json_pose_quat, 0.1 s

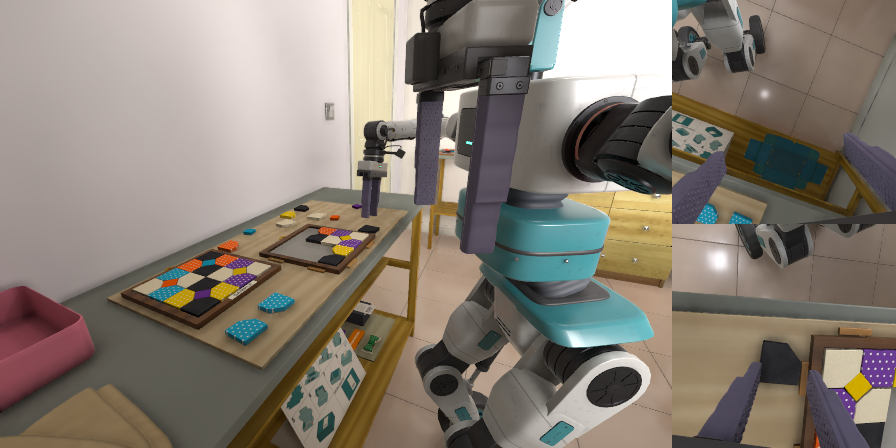R 313 -338 872, 10 16 -98, 55 82 19, 50. L 321 299 1081, 0 0 -100, 0 100 0, 128. Base. Camera 440 590 1180, -2 -94 -34, -100 3 -4
{"right": {"position": [0.313, -0.338, 0.872], "rotation": [0.023, 0.289, 0.953, 0.091], "gripper": 0.050}, "left": {"position": [0.321, 0.299, 1.081], "rotation": [0.000, -0.001, 1.000, 0.000], "gripper": 0.128}, "base": [0.000, 0.000, 0.000]}

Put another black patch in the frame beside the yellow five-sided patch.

{"right": {"position": [0.313, -0.338, 0.871]}}
